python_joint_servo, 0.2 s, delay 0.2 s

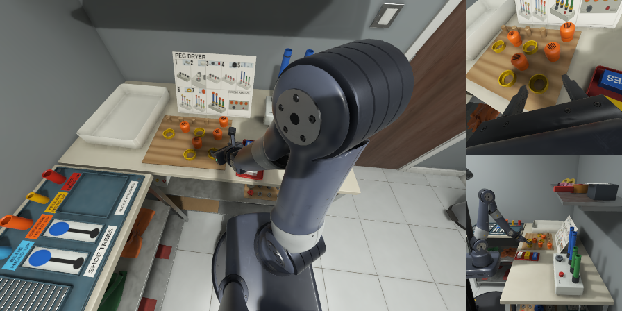R joints -30 21 129 1 -20 -1, 422 205 84, 67 37 -65, 49 -87 0, 72. Torso joints 480. Base. Head 0 56. Camera 11 154 643, 56 0 -83, 0 -100 0
arm.servo_j([-0.518, 0.371, 2.252, 0.024, -0.352, -0.018])
arm.gripper.move(0.072)
torso.move(0.480)
base.move(0.000, 0.000, 0.000)
head.move(0.000, 0.978)

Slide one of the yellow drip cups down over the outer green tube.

arm.servo_j([-0.566, 0.387, 2.253, 0.000, -0.373, 0.007])
